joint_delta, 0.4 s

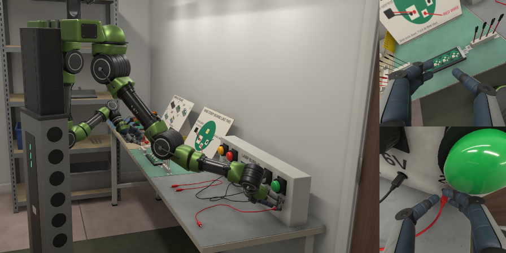R joints 64 38 47 47 -96 1, 509 -735 64, 76 -19 -63, 1 -95 30, 12, tips 0 -15 144, 12 8 144, -12 19 146. L joints 17 -13 127 49 -111 27, 461 178 130, 69 -32 -65, -63 -70 -32, 35, tips 0 27 146, 12 -26 146, -12 -26 146. Torso joints 606. Base. Camera -644 -1603 692, 62 75 -22, 78 -63 3

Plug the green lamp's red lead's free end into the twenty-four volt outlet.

R519334799491489682523t500489500i500518502m500506500 L500500500500500499499t500500500i500500500m500500500 B500500500
